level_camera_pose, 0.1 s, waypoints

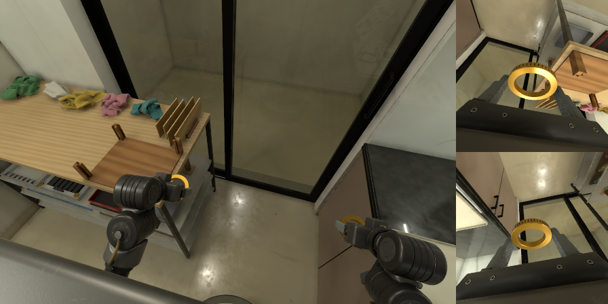R 354 580 214, 14 83 55, -97 0 24, 75. L -172 581 347, 14 83 54, -97 0 25, 91. Base. Camera 770, 0 76 65, 100 0 0
R589645303514583555403500524075 L457645337514583554403500525091 B500500500

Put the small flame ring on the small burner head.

R589645303514583554403500525069 L457645336514583554403500525085 B462500500
